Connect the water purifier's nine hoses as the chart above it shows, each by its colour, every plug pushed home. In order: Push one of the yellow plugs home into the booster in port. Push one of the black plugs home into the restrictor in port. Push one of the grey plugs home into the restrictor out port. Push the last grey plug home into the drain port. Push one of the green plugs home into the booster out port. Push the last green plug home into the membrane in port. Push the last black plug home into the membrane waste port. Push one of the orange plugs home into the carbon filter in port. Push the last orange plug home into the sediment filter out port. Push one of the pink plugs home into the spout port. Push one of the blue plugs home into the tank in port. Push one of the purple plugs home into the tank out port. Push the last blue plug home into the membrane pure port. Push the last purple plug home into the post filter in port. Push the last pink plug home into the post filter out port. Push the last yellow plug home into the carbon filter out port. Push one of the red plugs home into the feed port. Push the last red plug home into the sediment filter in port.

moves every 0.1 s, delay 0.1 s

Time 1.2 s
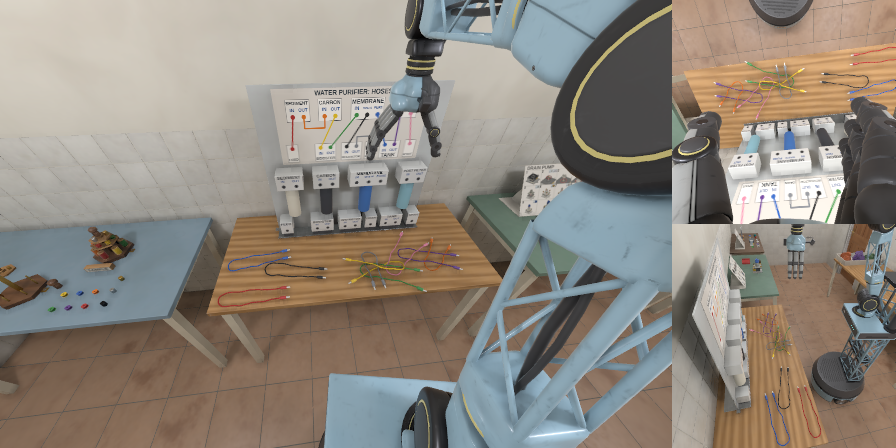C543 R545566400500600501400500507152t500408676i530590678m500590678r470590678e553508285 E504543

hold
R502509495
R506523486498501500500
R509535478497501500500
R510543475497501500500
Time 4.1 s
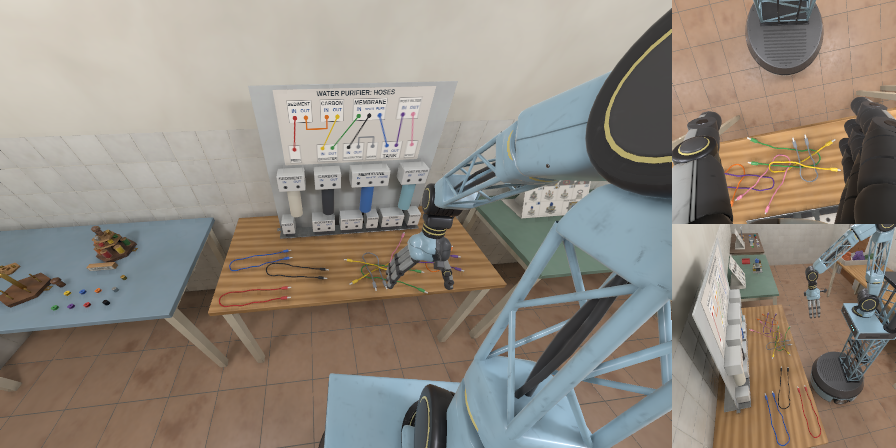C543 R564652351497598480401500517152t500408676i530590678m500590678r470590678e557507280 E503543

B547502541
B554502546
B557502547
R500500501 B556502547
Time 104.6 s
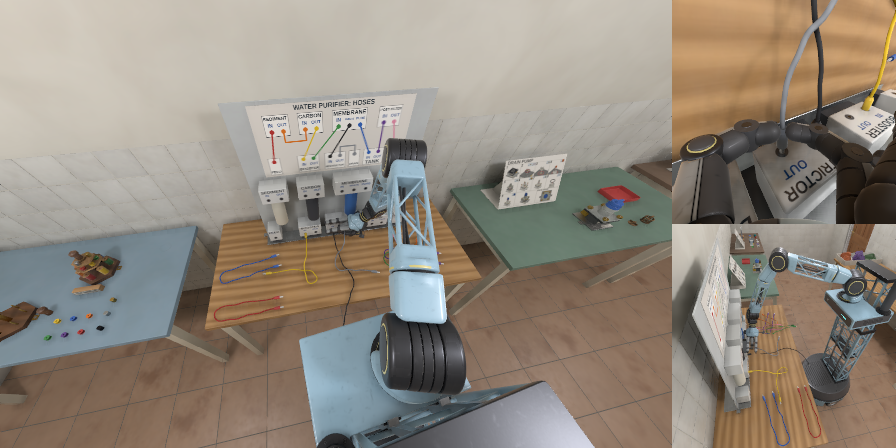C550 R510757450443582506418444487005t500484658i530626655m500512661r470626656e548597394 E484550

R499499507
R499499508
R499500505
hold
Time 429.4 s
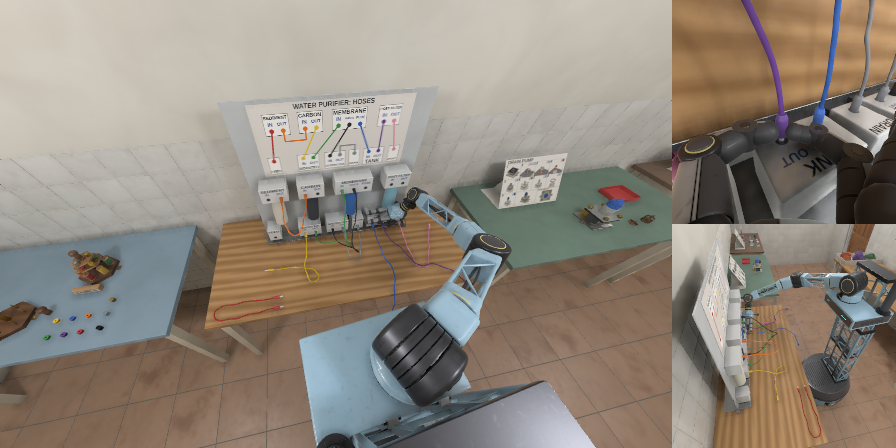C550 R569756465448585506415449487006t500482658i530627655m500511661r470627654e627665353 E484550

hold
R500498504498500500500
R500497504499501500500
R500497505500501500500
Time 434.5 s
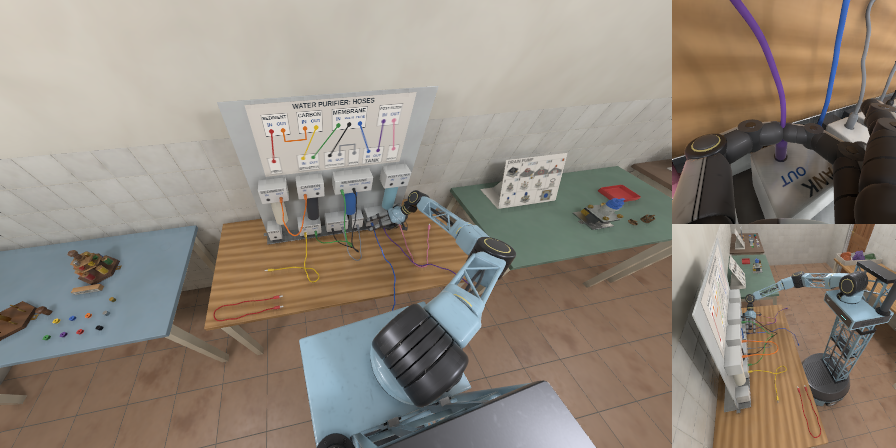C550 R570757460447585503416448482000t500488657i530599674m500506659r470605672e629665350 E484550

Rr500495503
R498499513r500495503
R497499513r500496502
R497499513500499500500
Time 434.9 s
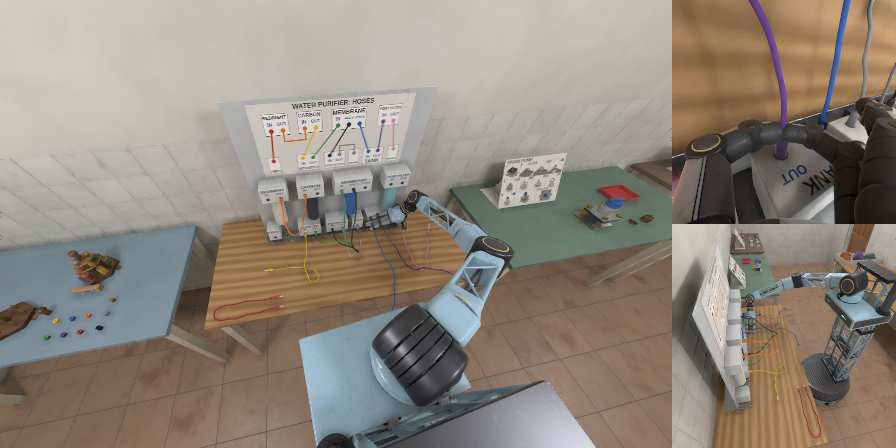C550 R569757461447585504416449482000t500488657i530594676m500506659r470602674e628665351 E484550

hold
Rr500497501
R498499513
Rr500497501e492491513
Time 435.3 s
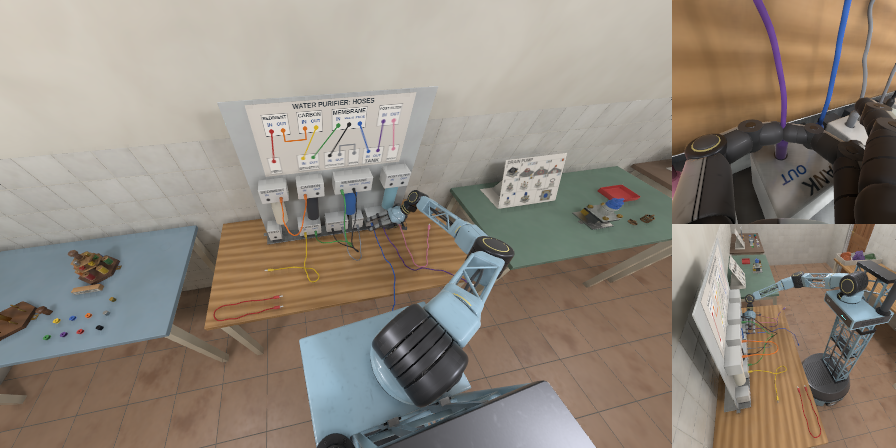C550 R569757461447585504416448482000t500488657i530594676m500506659r470599675e628666351 E484550

Rr500497501e492481517
Rr500497501e492476518
Re491476519
Re490476519
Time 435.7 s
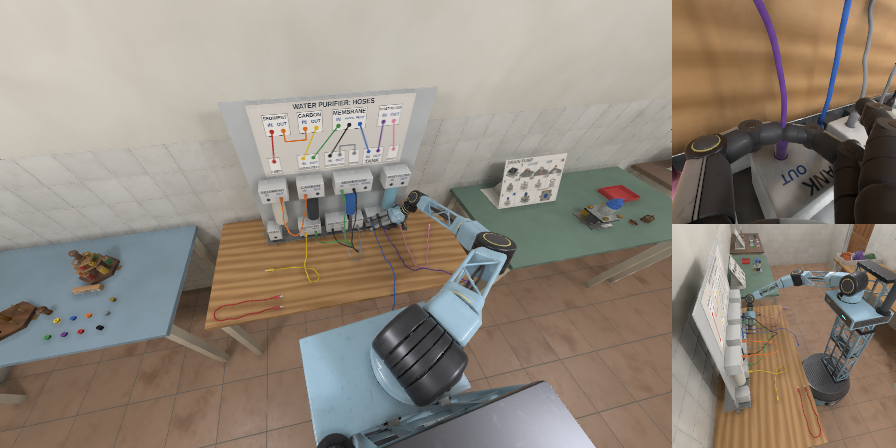C550 R569758461447585504416448481000t500488657i530594676m500506659r470596676e629660353 E484550

Re488477521
R497499513e488478518
Re487480518
Rm500474482e486480518
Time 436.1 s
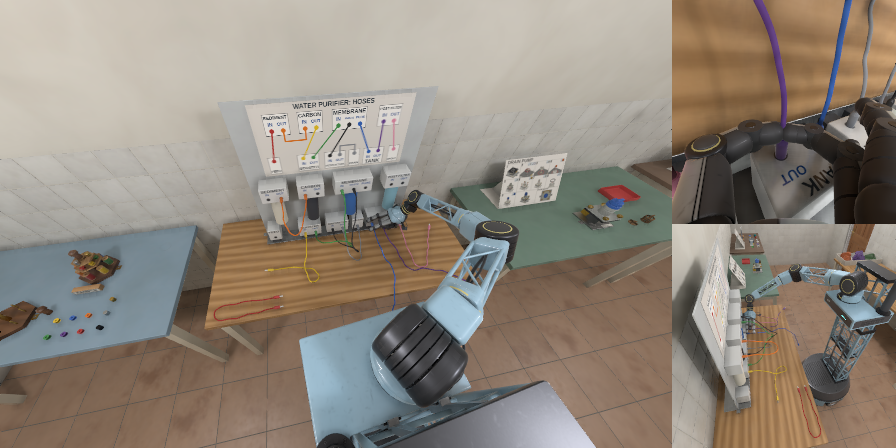C550 R569757461447585504416448481000t500488657i530594676m500506659r470595676e628650357 E484550

Re485481519
Re484482519
R498499513e484482517
R498499512e484484517
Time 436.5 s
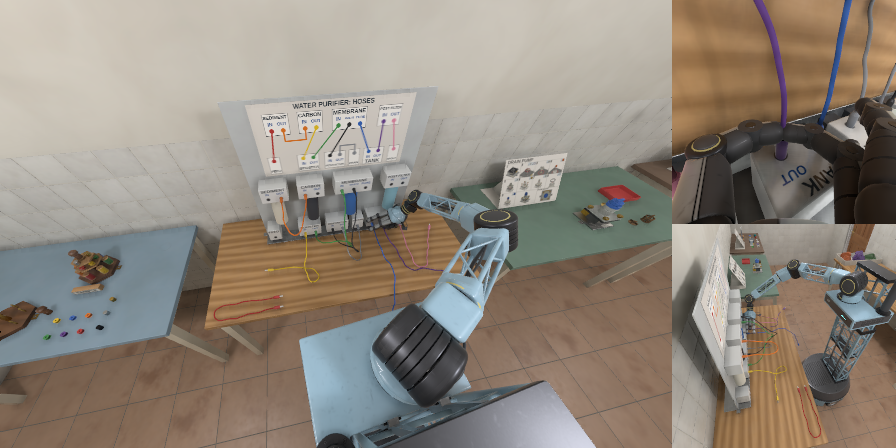C550 R569757461447585504416448481000t500488657i530594676m500506659r470595676e626641362 E484550

R499499509t500511493i500507497m500482488r500505498e489489511
R499499505t500499498i500520489m500500497r500512493
R500499501499500500500t500489501m500514501r500525484
R501498497t500487501i500520487m500517501r500521487
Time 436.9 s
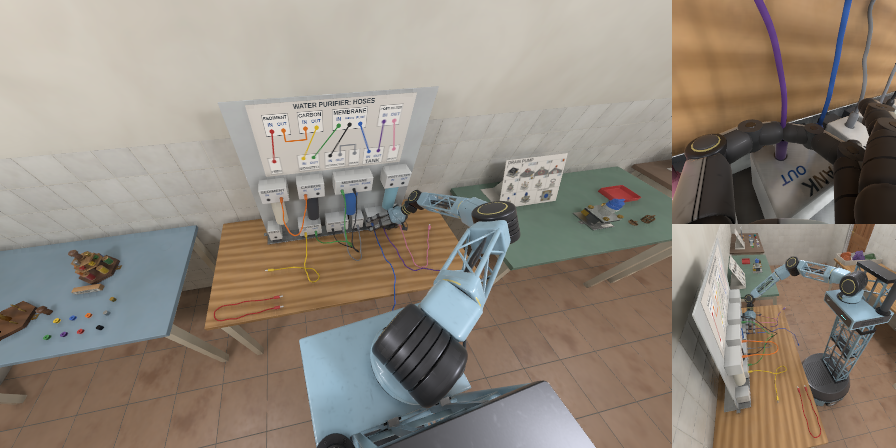C550 R569757461447585504416449481000t500487657i530601673m500507659r470599674e624635363 E484550

R505492491499499499500t500488501i500515489m500516501r500515490
R511485483499498498500t500493500m500508501r500509493
R512479470498493496500t500498500m500502501
R506478457497487492500i500502498m500498500
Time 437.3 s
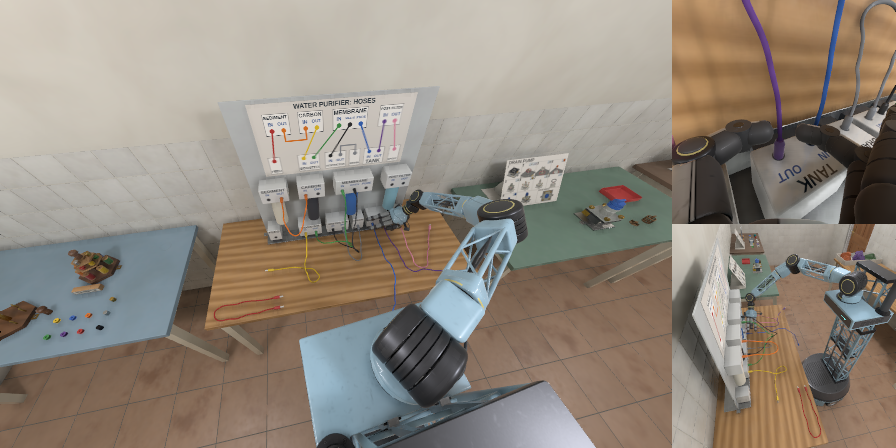C550 R572754456448585503416450481026t500475658i530623659m500524660r470621660e627630360 E484550

R497480448497482489500i500502498m500498500r500502498
R492484442496479487500e491448502
R490488439495478486500t500501500i500503497e484450506
R488491439495478486500r500502498e478452509
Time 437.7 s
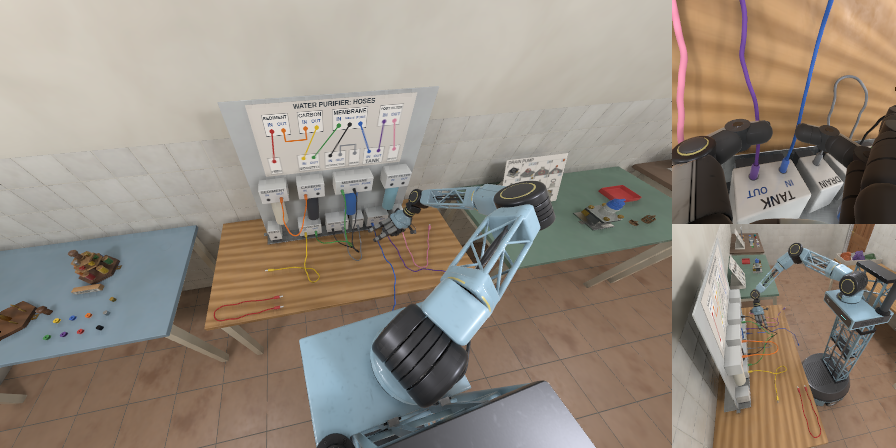C550 R572746434463592489416462462025t500475658i530622659m500523660r470623658e628609358 E484550

R487495439495478487500e475459511
R487500439495478488500
R488506439495478489500
R488511439494477489500
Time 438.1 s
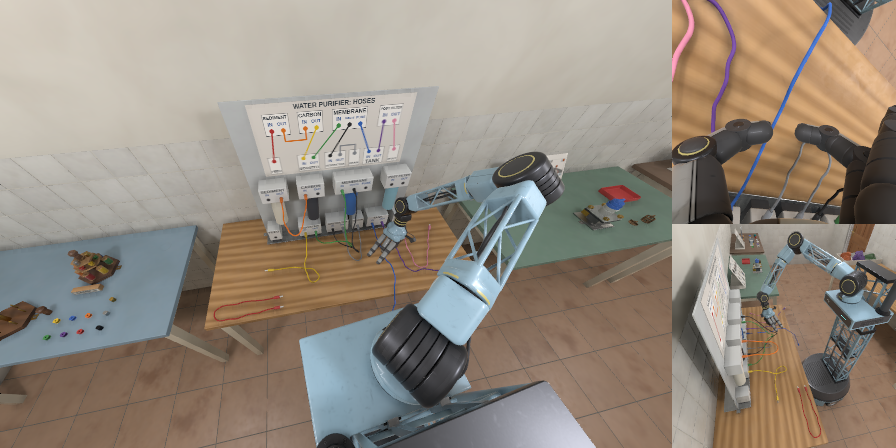C550 R567744408487596476426474438024t500475658i530622659m500523660r470622659e618591362 E484550

R487514440495476488500e457489527
R487516442496476487500e450494531
R489515445497477487500e442497533
R490514447499477488500e440502532
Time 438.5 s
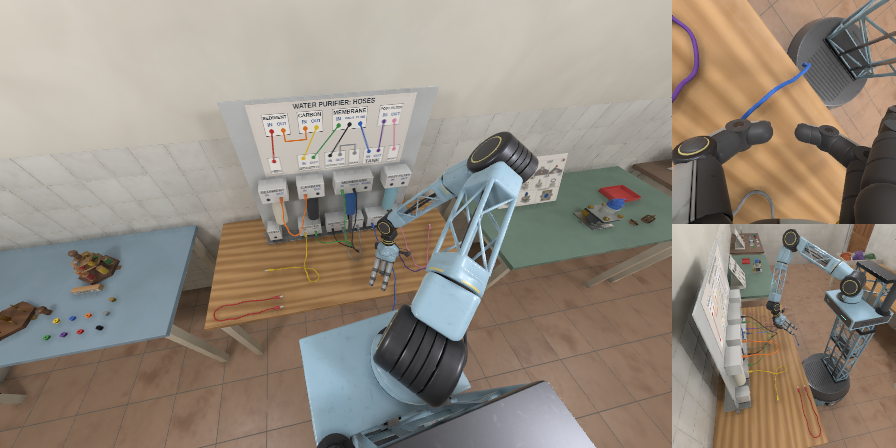C550 R562751382513595470448481417024t500475658i530622659m500523660r470622659e600584373 E484550

R491513445499476489500e442510530
R492511440499475490500e445519528
R494511438498473492500e450529526
R496511437496472494500e456540524
